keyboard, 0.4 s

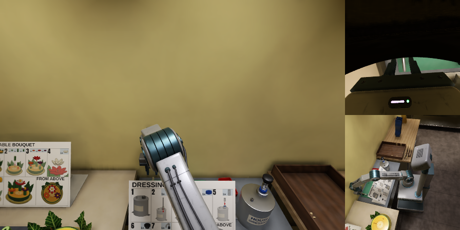R -109 706 644, 1 100 4, 100 -1 0, 34. Base. Camera 814, 0 48 88, 100 0 0

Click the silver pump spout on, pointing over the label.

> d1 f9 w1
